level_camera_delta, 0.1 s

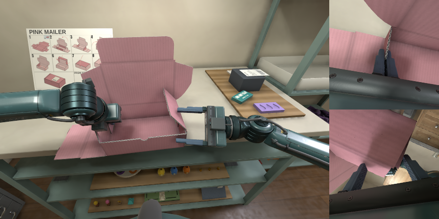R 47 291 291, -99 4 12, -7 56 -83, 80. L -191 335 352, -8 82 57, 99 0 14, 2. Base. Camera 1237, 0 62 78, 100 0 0

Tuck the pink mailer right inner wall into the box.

R494503504499497498495 L500514500496501500498 B500500500
